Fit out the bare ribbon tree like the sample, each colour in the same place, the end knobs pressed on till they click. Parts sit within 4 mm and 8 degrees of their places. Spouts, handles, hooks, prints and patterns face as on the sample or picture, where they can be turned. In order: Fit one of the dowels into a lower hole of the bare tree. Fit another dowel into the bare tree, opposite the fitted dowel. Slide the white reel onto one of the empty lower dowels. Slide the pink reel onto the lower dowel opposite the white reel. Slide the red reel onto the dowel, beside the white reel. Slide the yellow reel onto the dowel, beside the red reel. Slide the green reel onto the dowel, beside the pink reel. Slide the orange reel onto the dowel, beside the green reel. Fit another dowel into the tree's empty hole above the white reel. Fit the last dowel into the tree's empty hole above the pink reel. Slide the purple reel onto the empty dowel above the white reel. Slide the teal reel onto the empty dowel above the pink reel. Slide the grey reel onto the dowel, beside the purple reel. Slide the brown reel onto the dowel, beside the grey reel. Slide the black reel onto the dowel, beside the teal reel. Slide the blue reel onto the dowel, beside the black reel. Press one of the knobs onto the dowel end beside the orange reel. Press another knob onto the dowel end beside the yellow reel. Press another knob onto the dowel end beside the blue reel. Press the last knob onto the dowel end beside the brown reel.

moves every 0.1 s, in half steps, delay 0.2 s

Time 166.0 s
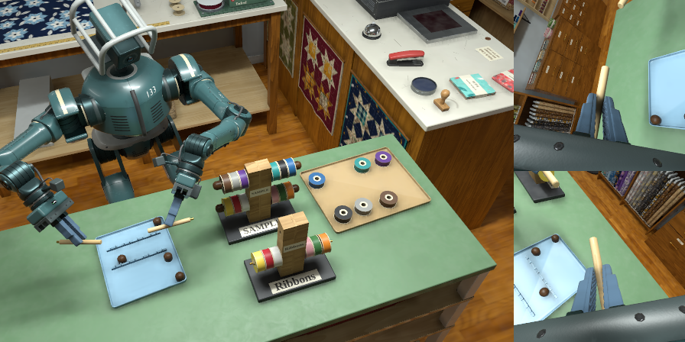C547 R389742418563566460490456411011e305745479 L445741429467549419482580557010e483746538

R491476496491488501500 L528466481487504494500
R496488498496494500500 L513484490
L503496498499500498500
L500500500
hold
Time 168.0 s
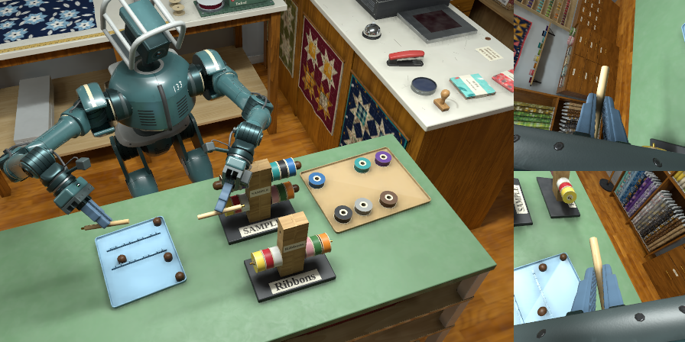C547 R411733425569563464505447415011e331742487 L479729430466539414492589544010e504741544

B507538500
B507539500
B507540500
B507540500
B507539500
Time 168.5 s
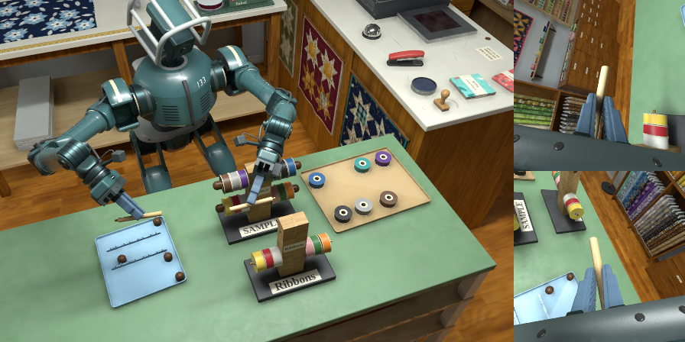C547 R429733431569563464505447415011e347742492 L497729436466539414492589544010e520741549

B507539500
B507538499
B507537499
B507536500
B507534500
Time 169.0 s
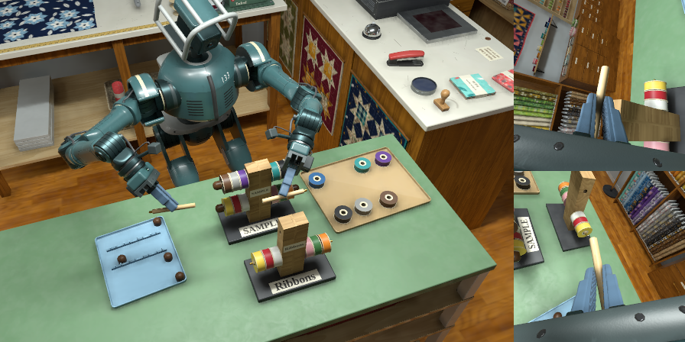C547 R451733438568563464505447415011e371742500 L519729443466539414492589544010e544741557

B506532500
B505529500
B505527500
B504524500
B504522500
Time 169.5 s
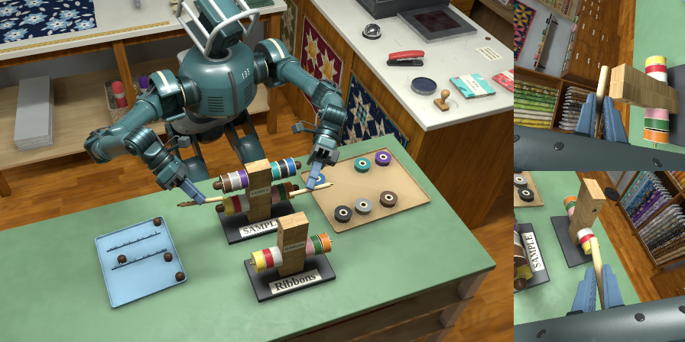C547 R466733443568563464505447415011e384742504 L534729448466539414492589544010e558741561

B503518500
B503515500
B502512500
B502508500
B501505500
